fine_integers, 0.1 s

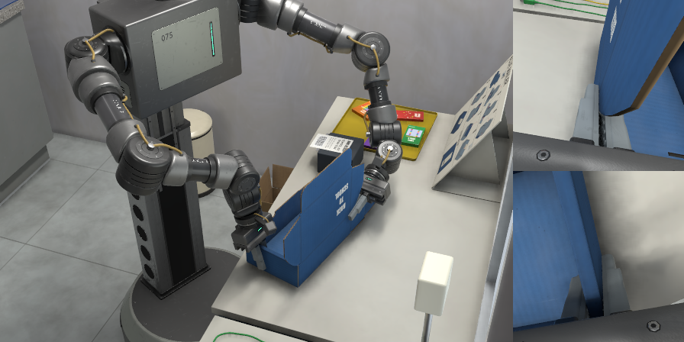R 537 -122 32, 28 5 -96, 18 -98 0, 9. L 599 129 81, 19 -93 -32, -98 -20 0, 3. Base. Camera 1506 -934 1252, -62 51 -59, 66 75 -4
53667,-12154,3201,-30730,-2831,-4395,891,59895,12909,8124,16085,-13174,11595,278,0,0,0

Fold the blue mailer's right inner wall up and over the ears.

53779,-11997,3251,-30740,-2793,-4358,29,59977,12785,8109,16058,-13168,11625,0,2536,-16,-127
